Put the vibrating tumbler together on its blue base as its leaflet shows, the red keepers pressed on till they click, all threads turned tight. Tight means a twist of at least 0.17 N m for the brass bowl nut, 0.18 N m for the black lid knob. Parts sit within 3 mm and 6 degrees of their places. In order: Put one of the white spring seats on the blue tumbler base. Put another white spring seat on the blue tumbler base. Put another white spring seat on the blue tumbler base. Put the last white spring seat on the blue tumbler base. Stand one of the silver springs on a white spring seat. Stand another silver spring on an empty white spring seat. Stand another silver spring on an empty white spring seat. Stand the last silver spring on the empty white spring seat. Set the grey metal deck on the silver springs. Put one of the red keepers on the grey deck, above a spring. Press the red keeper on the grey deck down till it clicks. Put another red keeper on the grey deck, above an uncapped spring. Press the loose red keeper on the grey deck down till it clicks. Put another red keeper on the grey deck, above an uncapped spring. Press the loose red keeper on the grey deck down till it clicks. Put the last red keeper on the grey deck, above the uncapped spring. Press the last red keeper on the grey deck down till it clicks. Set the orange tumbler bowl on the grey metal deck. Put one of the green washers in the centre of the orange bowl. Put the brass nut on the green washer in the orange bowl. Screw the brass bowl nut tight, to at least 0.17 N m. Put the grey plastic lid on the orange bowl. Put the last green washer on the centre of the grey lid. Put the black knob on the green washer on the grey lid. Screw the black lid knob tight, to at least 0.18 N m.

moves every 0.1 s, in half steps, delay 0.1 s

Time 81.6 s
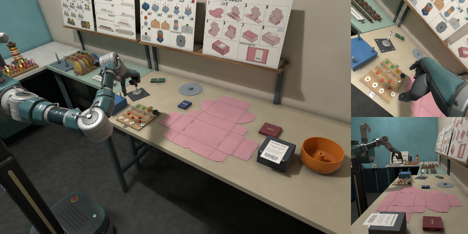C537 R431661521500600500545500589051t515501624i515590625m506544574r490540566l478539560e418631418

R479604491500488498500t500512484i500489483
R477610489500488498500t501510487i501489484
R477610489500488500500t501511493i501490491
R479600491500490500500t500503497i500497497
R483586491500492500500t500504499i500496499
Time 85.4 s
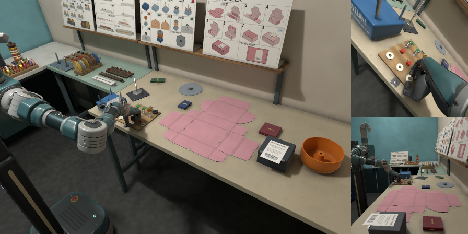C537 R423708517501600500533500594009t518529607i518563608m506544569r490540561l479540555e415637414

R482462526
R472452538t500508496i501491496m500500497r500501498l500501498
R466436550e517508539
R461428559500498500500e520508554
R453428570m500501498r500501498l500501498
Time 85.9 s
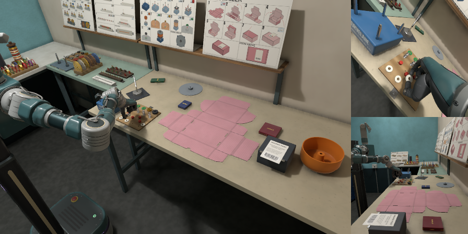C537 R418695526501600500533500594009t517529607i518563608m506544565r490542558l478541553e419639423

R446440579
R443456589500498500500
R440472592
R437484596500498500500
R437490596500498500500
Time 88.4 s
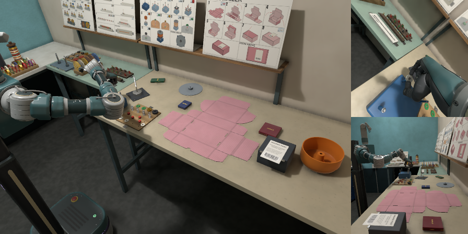C537 R386686577500600500530500595010t517529607i518563608m506545563r490542556l478542551e416653481

hold
hold
R496508499
R496520499
R498528500
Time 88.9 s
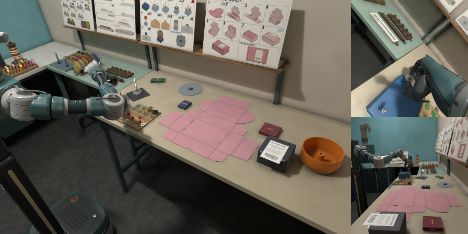C537 R385689577500600500530500595010t517529607i518563608m506545563r490542556l478542551e416654480

R498530500
R498526500
R498522500
R498518500
R496516499
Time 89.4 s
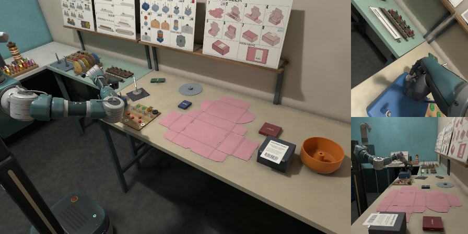C537 R386695577500600500530500595010t517529607i518563608m506545563r490542556l478542551e415657479

hold
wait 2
Rt500504498i501495498
Rt500500499i500499500
Rt500499500i500501500
Rt500498500i500502500
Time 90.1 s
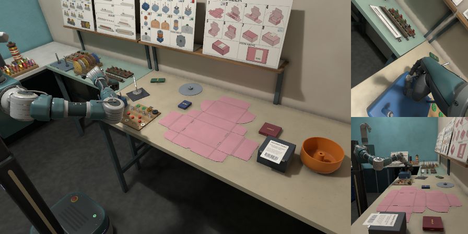C537 R386696577500600500530500595010t517529607i518563608m506545563r490542556l478542551e415657479

Rt500497500i500503500
Rt500496500i500503500
R496488499t499495500i499506500m500499505r500499502l501498502
R496472499i499505499r500498506l500499503e505482505
R496454499m500498507l501498506
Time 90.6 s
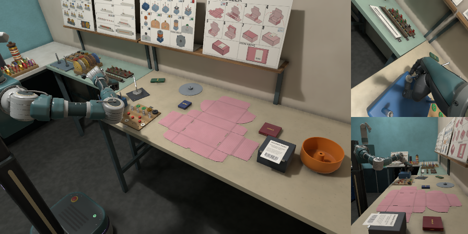C537 R386695577500600500530500595018t517524607i517569608m506544565r490542558l479541552e416656480

R496444499m500500509l500499504
R498448500m500500507r500500502
R498458500498498500500m500501503r500500502l500500502
R498472500
R498484498r500500502l500500502
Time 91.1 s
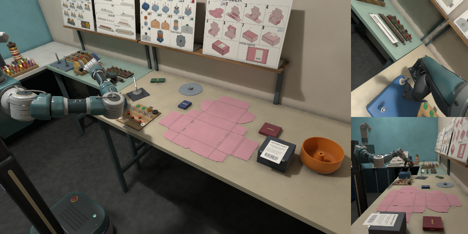C537 R385683577500600500529500596020t516522607i517571607m506543574r490540564l478540557e417651482

R502490486r500500502
R510490471500498498500
R519494450500496498500
R526498433500496500500l501499501
R533500416500494500500
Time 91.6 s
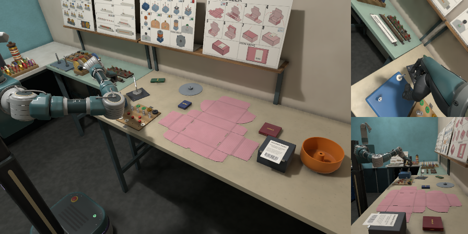C537 R389681570501600500527500596020t516522607i517571607m506544574r490540566l478540559e420650472

R536500406500492500500e521482388
R539510401500492500500
R539524401500492500500
R535546412498492500500
R531564426498494500500
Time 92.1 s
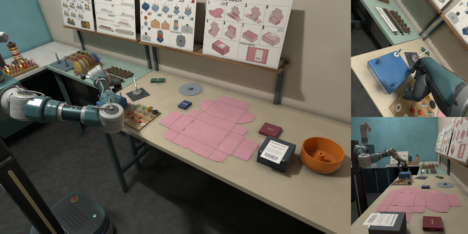C537 R399684545501600501521499598020t516522607i517571607m506544574r490540566l479539560e422646441

R525572441500496502500
R519566452500496500500
R513554466
R508540475
R504520486
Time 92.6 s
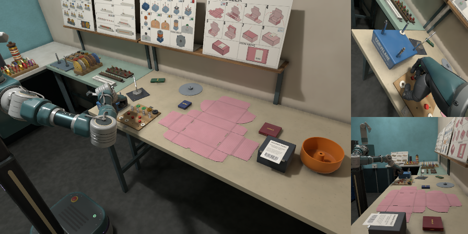C537 R405700532501600500517500598020t516522607i517571607m506544574r490540566l479539560e419645427

R499506496
hold
hold
R498512500
R500526500
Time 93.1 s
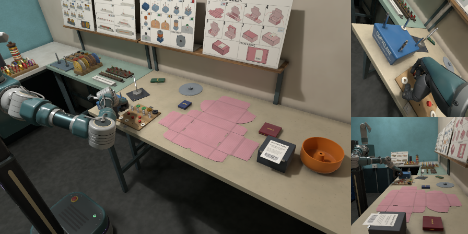C537 R406702531501600500518500598020t516522607i517571607m506544574r490540566l479539560e419645427

R500528500
R500520502
R498512502
R496510499
R498510500
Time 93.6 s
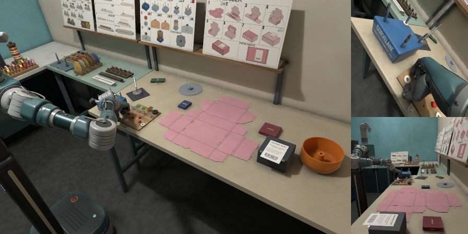C537 R406708531501600500518500598020t516522607i517571607m506544574r490540566l479539560e419647427

R498512500
R498508500
hold
Rt501500500
hold
Rt501503500i500498501
Rt501505500i501496501
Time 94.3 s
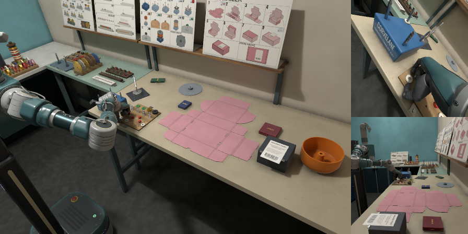C537 R406710531501600500518500598019t517523606i517571607m506544574r490540566l479539560e419648427

hold
Ri500495500
Rt500502500i500495500
hold
Rt500502500i500496500
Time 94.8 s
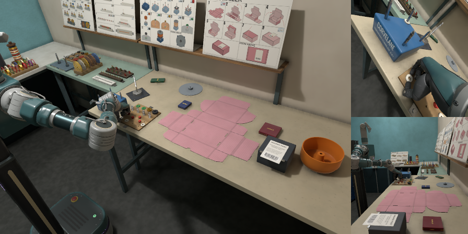C537 R406710531501600500518500598011t517528606i518564607m506543574r490540566l479539560e419648427

Rt500499500i500499500
Rt500502499i500497499m500500499r500500499l500501499
Rt500505498i501495498m500500497r500500497l500500497
Rt500507498i501494498l501500497
R498494498i501493498m500500497r500500497l501500497
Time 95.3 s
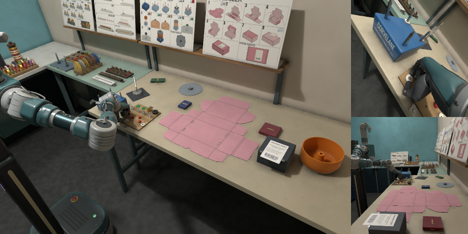C537 R406710531501600500518500598009t517529606i518563607m506543571r491540564l479539557e419648427

R498486500t500507497i501492497m500500497r500500497l501500497
R498478502t501507497i502491496m500500497
R495474503t501507497m500500497r499500497l500500498
R495466509
R496456516m500500497r500501497l500500498
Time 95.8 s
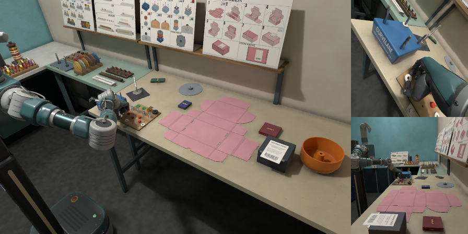C537 R406704532501600500518500598008t518530606i518563608m506544567r490540560l479539554e419647428

R497444524500502500500
R496434530m500500497r500501498l500501498e512486530
R491426545500502500500
R491426559500504500500
R491440574m500501499r500501499l500501499
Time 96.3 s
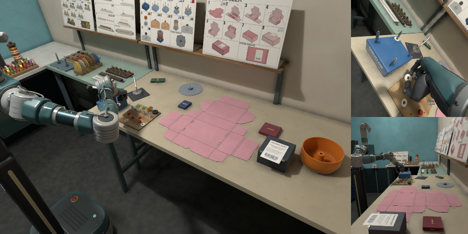C537 R405688542500600500520500598008t518530607i518563608m506544564r490541557l479540552e422645439

R492458582500502500500
R492476580500502500500
R492486570r499501499l500501500
R494490552
R494492538
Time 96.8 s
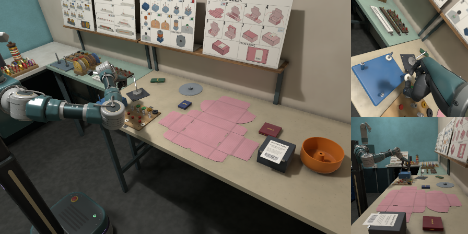C537 R404681561500600499521501598009t518530607i518563608m506544563r490542556l478542551e423647459

R495496519
R497498508
hold
hold
R500508498
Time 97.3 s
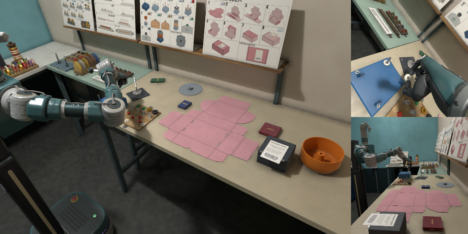C537 R404681564500600500521500598009t518530607i518563608m506544563r490542556l478542551e422647462

R501516496
R501516496
R500512498
R498512500
R498512500
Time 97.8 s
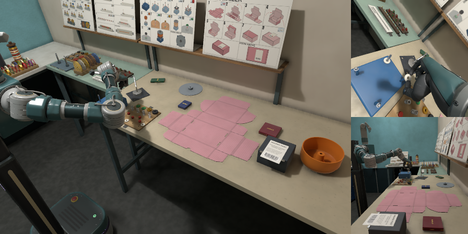C537 R404685563500600500521500598009t518530607i518563608m506544563r490542556l478542551e422649460

R496510499
R498512500
R498516500
R496520499
R496524499e501502494
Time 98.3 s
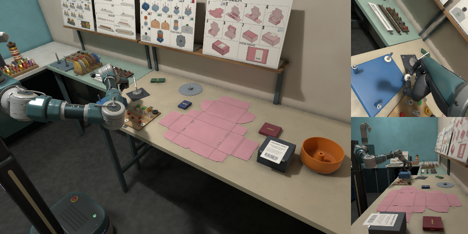C537 R404689563500600500521500598009t518530607i518563608m506544563r490542556l478542551e422651460

R496528499
R498526500
R498524500
R498518500
R496516499
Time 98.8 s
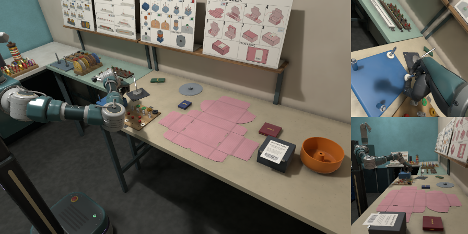C537 R404695563500600500521500598009t518530607i518563608m506544563r490542556l478542551e421652459

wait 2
R498500500
hold
Rt500505498i501493497
Rt500502499i500498499
Rt500499500i500501500
Rt500498500
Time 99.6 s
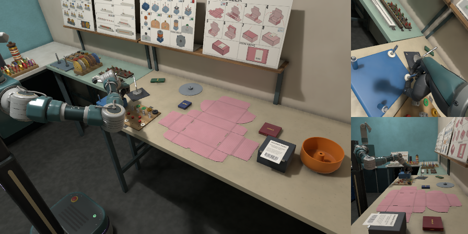C537 R404696563500600500521500598009t518530606i518563608m506544563r490542556l478542551e421653459

Rt500497500i500502500
Rt500497500i500503500
Rt499494501i499506500m500500502r500499501l500499501
R496488499t499495500i499506500m500499506r501497503l500500503
R496474499m500498507r500498506l501498505
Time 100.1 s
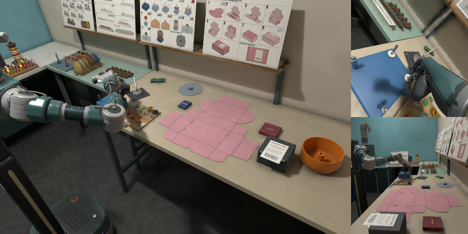C537 R404696563500600500521500598017t518525607i518568608m506544564r490542556l478541552e421653459

R498458500m500499507r500499505l501499503
R498448500t499500500m500500505l501498505
R496450499m500501504r500500502
R496456499r500500502
R496470499r500500502l500500502
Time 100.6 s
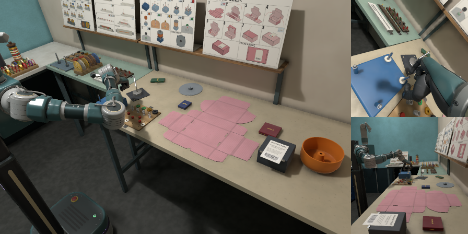C537 R404685563500600500521500598020t517523606i517571608m506543573r490540563l479539558e422648460

R496482499r500500502
R499488492r500500502
R503488482
R507490467
R510496449500498500500
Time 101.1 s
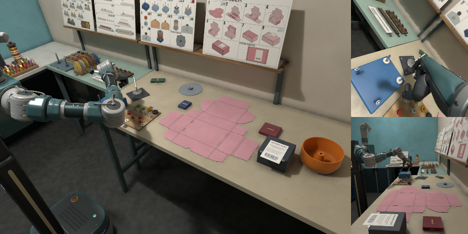C537 R405681561500600500521500598020t517523606i517571608m506544574r490540566l478539560e423647457

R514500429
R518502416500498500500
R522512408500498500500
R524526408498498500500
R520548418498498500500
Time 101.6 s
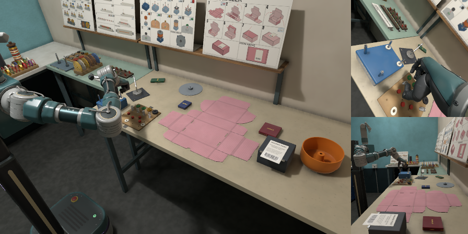C537 R410683541500600500520500598020t517523606i517571608m506544574r490540566l478539560e422642433

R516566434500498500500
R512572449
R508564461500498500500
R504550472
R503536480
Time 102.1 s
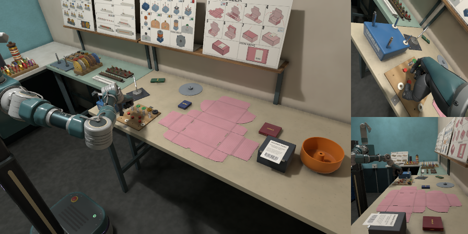C537 R414698526500600500518500598020t517523606i517571608m506544574r490540566l478539560e418640420

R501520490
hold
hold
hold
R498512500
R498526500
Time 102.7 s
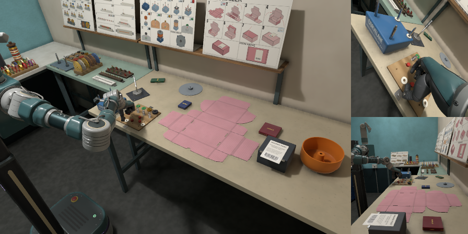C537 R415702524500600500518500598020t517523606i517571608m506544574r490540566l478539560e417641419

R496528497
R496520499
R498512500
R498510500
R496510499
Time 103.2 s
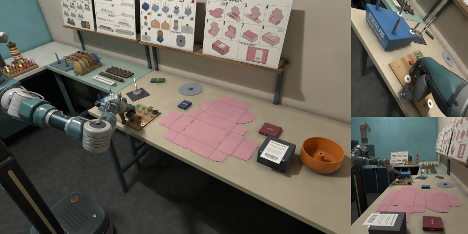C537 R415708524500600500518500598020t517523606i517571608m506544574r490540566l478539560e417642419

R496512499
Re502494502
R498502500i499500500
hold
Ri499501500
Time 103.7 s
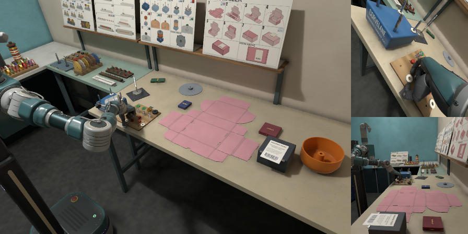C537 R415710524500600500518500598019t517523606i517570607m506544574r490540566l478539560e417642420

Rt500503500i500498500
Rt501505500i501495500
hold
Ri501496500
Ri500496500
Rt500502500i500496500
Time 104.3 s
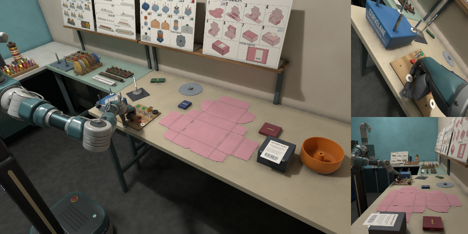C537 R415710524500600500518500598012t517528606i518565607m506544574r490540566l478539560e417642420

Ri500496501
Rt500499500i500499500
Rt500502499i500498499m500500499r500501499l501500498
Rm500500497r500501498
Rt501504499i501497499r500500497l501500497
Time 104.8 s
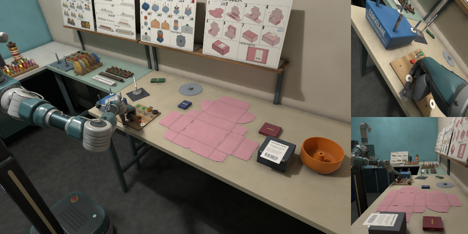C537 R415710524500600500518500598010t517528606i518563607m506544573r490540565l479539559e417642420

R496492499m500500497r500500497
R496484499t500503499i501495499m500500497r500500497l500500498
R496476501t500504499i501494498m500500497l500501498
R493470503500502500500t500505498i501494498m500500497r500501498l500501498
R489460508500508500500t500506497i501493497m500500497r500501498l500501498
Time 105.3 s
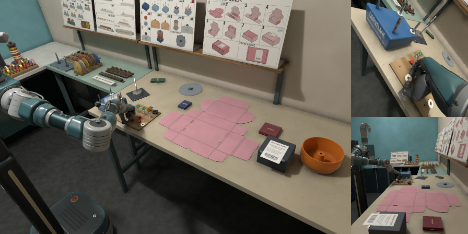C537 R415707524500600500518500598009t518530607i518562608m506544568r490540561l479540555e417641419

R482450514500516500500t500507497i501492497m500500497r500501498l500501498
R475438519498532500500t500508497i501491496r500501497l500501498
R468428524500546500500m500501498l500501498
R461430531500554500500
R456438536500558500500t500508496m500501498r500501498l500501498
